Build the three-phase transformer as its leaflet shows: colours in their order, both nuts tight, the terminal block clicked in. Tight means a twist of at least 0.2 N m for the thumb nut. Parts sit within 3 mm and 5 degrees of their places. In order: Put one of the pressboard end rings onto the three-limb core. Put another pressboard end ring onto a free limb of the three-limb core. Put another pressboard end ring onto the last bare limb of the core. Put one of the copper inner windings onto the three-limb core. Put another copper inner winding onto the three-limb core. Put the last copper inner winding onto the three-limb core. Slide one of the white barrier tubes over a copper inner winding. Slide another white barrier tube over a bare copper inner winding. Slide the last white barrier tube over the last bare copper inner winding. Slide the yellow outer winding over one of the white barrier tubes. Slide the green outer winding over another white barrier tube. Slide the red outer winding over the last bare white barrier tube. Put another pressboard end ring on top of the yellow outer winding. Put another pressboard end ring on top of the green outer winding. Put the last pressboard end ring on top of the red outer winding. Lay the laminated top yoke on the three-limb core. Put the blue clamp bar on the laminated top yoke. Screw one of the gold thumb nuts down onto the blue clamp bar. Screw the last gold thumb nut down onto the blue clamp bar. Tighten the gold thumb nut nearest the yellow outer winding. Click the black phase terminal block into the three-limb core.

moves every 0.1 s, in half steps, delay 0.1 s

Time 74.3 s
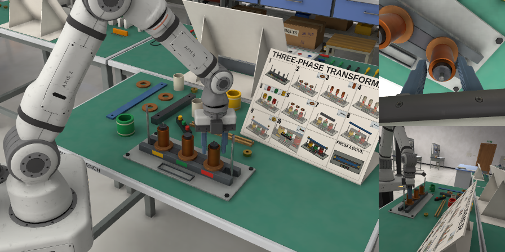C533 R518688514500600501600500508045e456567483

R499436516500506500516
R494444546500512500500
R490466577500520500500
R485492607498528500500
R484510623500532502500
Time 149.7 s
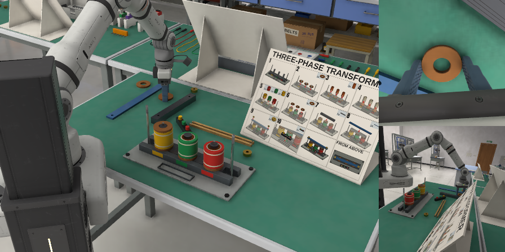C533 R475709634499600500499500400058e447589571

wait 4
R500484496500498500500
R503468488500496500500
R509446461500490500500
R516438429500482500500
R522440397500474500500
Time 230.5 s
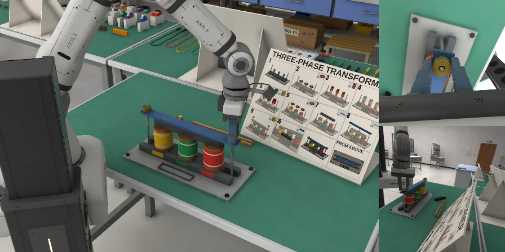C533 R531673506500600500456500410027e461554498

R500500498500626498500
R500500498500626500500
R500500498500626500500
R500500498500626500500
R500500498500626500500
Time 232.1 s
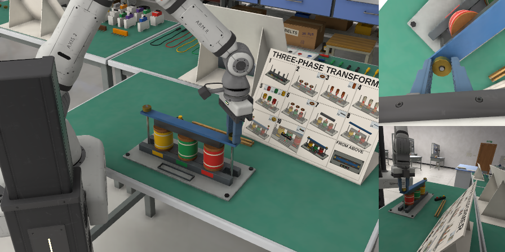C533 R530673506500600500464500593034e460554498

hold
R500500500500474500500
R500500500500428500500
R500500500500390500500
R500500500500376500500
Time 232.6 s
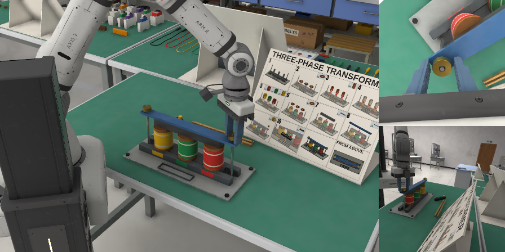C533 R530674506500600500437500578035e461554498

R500500500500372500500
R500500500500372500500
R500500500500374500500
R500500500500374500500
R500500500500374500500
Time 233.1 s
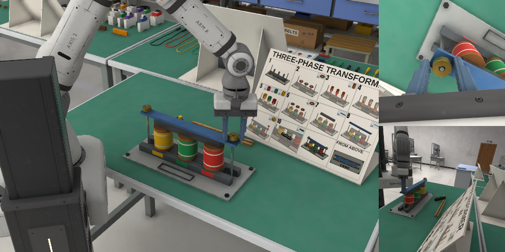C533 R531674506500600500402500479035e461554498

R500500500500372500500
R500500500500372500500
R500498500500374500500
R500498500500374500500
R500500500500374500500
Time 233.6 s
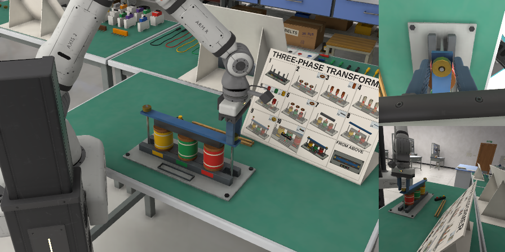C533 R531673506501600501475501403035e460554498

R500500500500372500500
R500500500500372500500
R500500500498374500500
R500500500498374500500
R500500500500374500500
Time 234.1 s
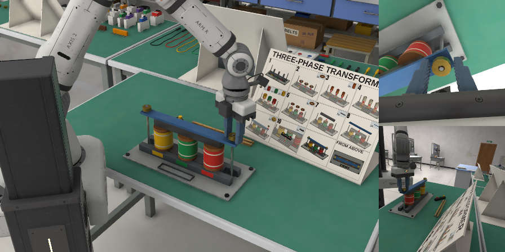C533 R531674506500600500576500435035e460554498

R500500500500374500500
R500500500500374500500
R500500500500372500500
R500500500500372500500
R500498500500374500500
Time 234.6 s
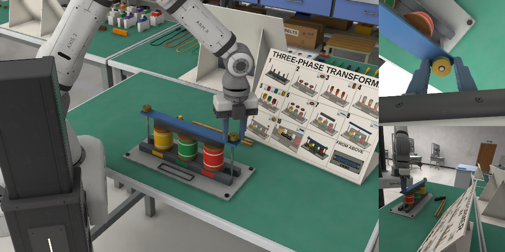C533 R531674506500600501587500549035e461555498

R500498500500374500500
R500500500500372500500
R500500500500400498482
R500500500500446498500
hold
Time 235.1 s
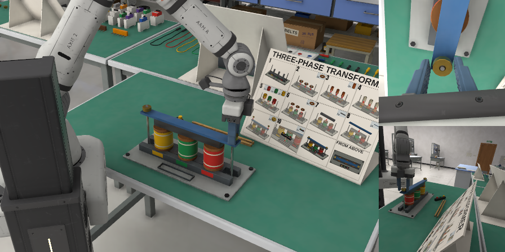C533 R531674506500600500518499598035e460554498

hold
hold
hold
R500500500500528502500
R500500500500574502500
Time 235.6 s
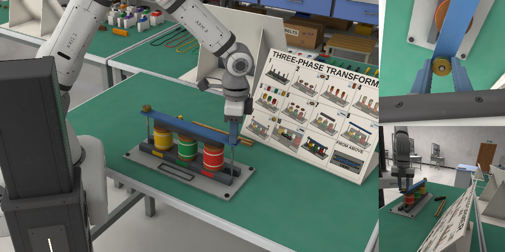C533 R531674506500600500528500596027e460554498

R500500500500612500500
R500500500500626500500
R500500500500626500500
R500500500500626500500
R500500500500626500500
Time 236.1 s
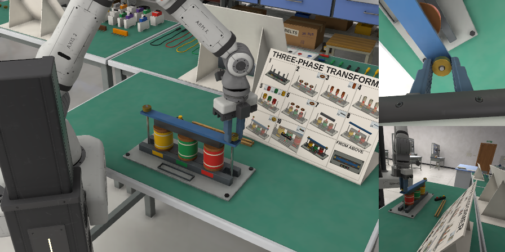C533 R531674506500600500595500531027e461554498

R500500500500628500500
R500500500500628500500
R500500500500626500500
R500500500500626500500
R500500500500628500500
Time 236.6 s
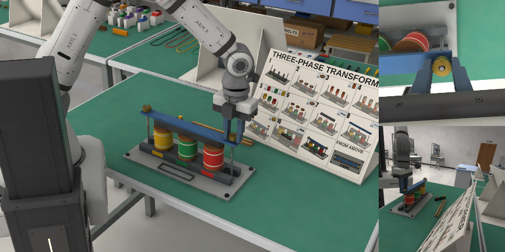C533 R530674506500600500571500429027e460554498

R502500500500628500500
R502500500500626500500
R502500500500626500500
R502500500500628500500
R502500498500628500500
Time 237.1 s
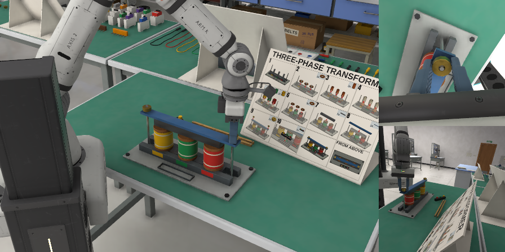C533 R530674506500600500468500405027e461555498

R502500498500626500500
R502500498500626500500
R502500498500628500500
R500500498500628500500
R500500498500626500500
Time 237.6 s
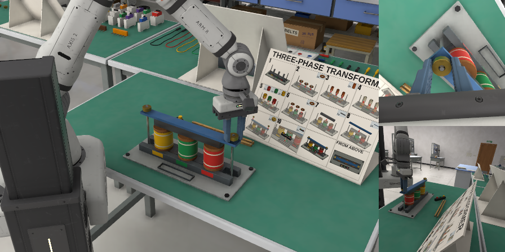C533 R530674506500600501401500487027e461555498

R500500498500626500500
R500500498500628500500
R500500498500628500500
R500500498500626500500
R500500498500600500500
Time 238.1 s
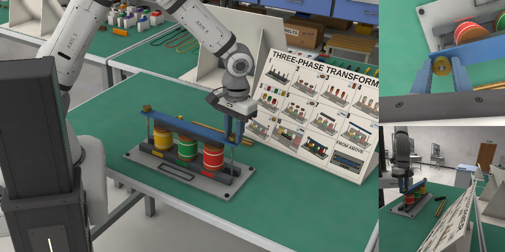C533 R531674506500600501444500583027e461555498

R500500498500554500500
hold
hold
hold
R500500498500500500515
R500500498500500500508
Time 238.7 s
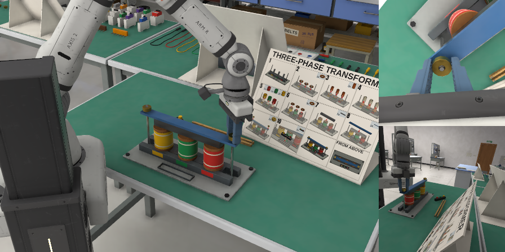C533 R531674506500600501465500594028e461555498

hold
hold
R500500502500472500500
R500500502500426500500
R500500500500388500500
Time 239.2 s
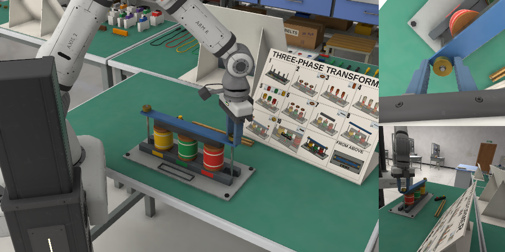C533 R531674506500600501454500589035e461555498

R500500500500374500500
R500500500500374500500
R500500500500374500500
R500500500500374500500
R500500500500372500500
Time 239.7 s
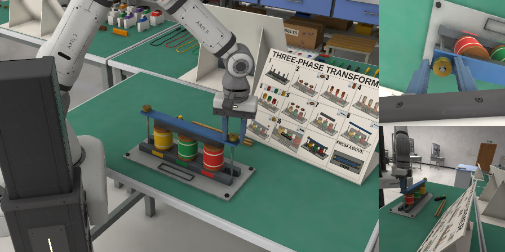C533 R531674506500600501400500501035e461555498

R500498500500372500500
R500498500500374500500
R500500500500374500500
R500500500500374500500
R500500500500372500500
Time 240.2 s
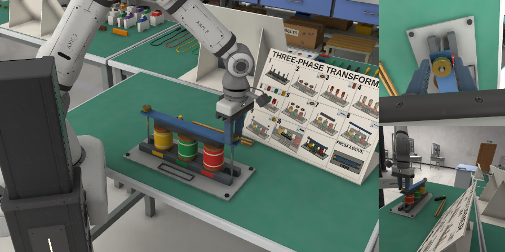C533 R531674506500600501455501411035e461555498

R500500500500372500500
R500500500500374500500
R500500500500374500500
R500498500500374500500
R500498500500372500500
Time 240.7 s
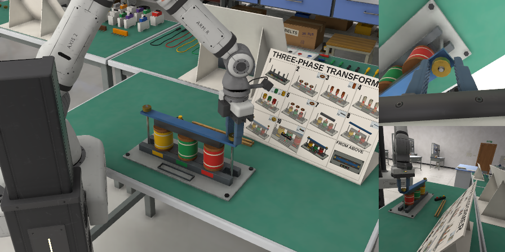C533 R531674506500600501568501427035e461555498

R500500500500372498500
R500500500500374498500
R498500500500374500500
R500500500498374500500
R500500500500372500500
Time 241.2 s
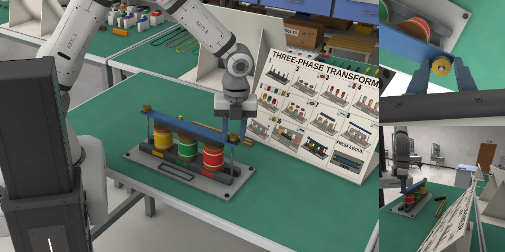C533 R530674506500600501598500518035e461555498

R500500502500374500500
R500500500500374500500
R500500500500374500500
R500500500500400500482
R500500500500446500500
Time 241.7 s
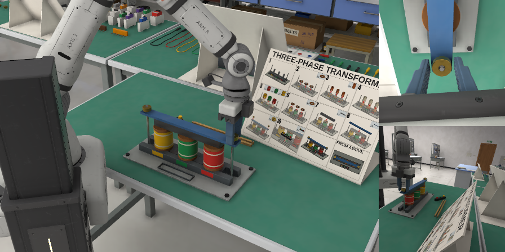C533 R531674506500600500529500596035e461555498

hold
hold
R500500500500528500500
R500500500500574500500
R500500500500610500500
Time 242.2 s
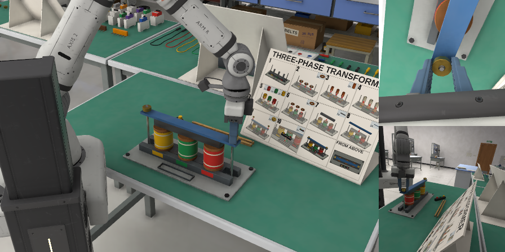C533 R531674506500600500537500593027e461555498

R500500500500624500500
R500500500500626500500
R500500500500628500500
R500500500500628500500
R500500500500628500500
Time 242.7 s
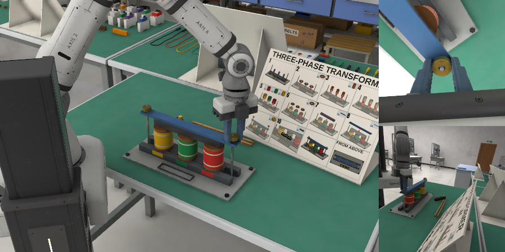C533 R531674506500600500598500520027e461555498

R500500500500626500500
R500500500500626500500
R502500500500626500500
R502500500500628500500
R502500500500628500500
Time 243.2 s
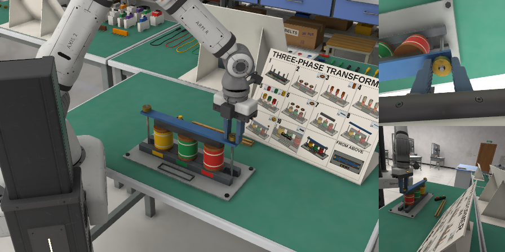C533 R530674506500600501562500422027e461555498

R502500500500628500500
R502500500500626500500
R502500500500626500500
R502500498500626500500
R502500498500628500500
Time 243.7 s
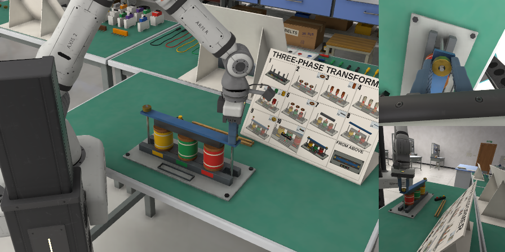C533 R530674506500600501458501409027e461555498

R502500498500628500500
R502500498500626500500
R502500498500626500500
R500500498500626500500
R500500498500628500500
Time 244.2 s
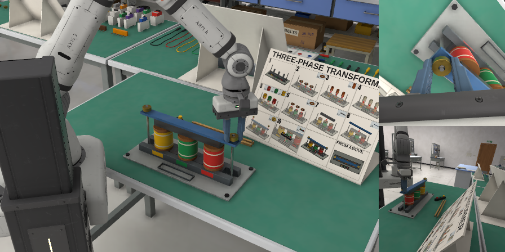C533 R530674506500600501400500497027e461555498

R500500498500628500500
R500500498500628500500
R500500498500626500500
R500500498500600500500
R500500498500554500500
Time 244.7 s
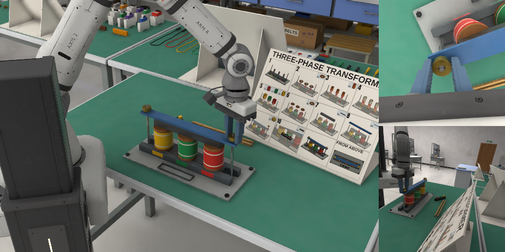C533 R531674506500600500452500588027e461555498

hold
hold
hold
R498500498500498500514
R498500498500498500508
hold
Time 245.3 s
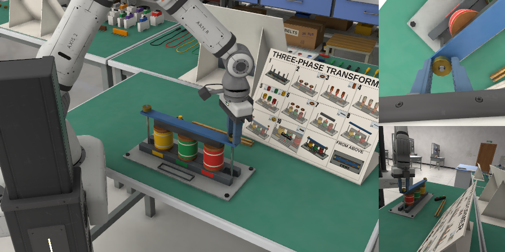C533 R531674506500600500465500594029e461555498

R500498500
R500498502500474500500
R500500502500426500500
R500500500500390500500
R500500500500376500500
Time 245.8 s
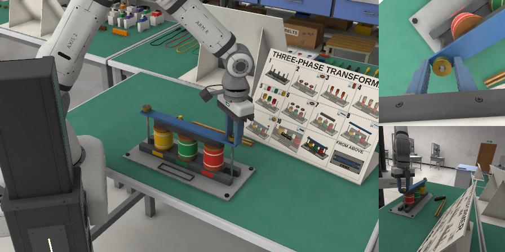C533 R530674506500600500437500577035e461555498

R500500500500374500500
R500500500500372500500
R500500500500372500500
R500500500500372500500
R500500500500374500500
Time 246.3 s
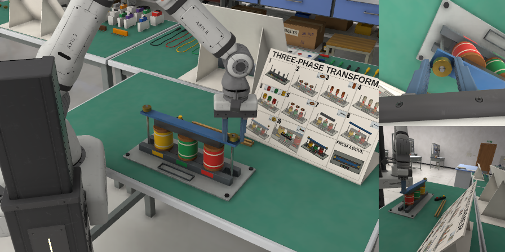C533 R531674506500600501402501478035e461555498

R500500500500374500500
R500500500500374500500
R500500500498372500500
R500498500498372500500
R500498500500374500500
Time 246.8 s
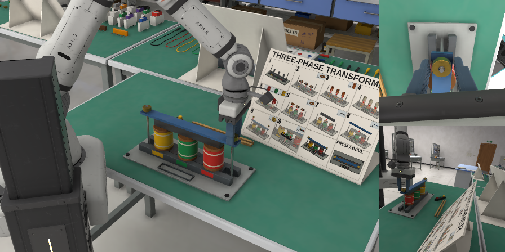C533 R531674506501600500476500403035e461555498

R500500500500374500500
R500500500500374500500
R500500502500372500500
R500500500500374500500
R500500500498374500500
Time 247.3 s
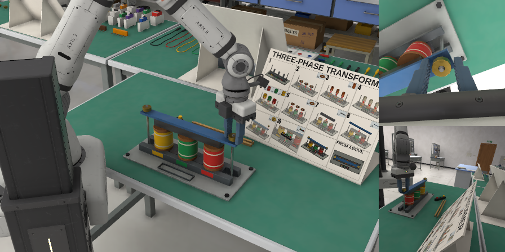C533 R531674506500600501576500435035e461555498

R500500500498374500500
R500500500500372500500
R500500500500372500500
R500498500500374500500
R500498500500374500500
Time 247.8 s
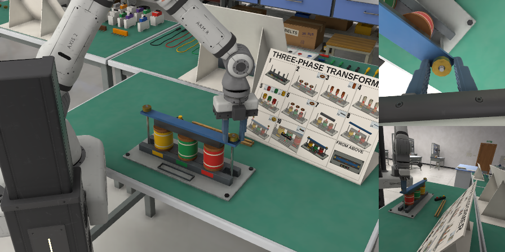C533 R531674506500600500592500539035e461555498

R500500500500374500500
R500500500500372500500
R500500500500400500482
R500500500500446500500
hold
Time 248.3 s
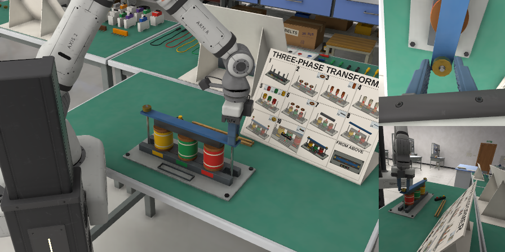C533 R531674506500600500517500599034e461555498

hold
hold
hold
R500500500500528500500
R500500500500574500500
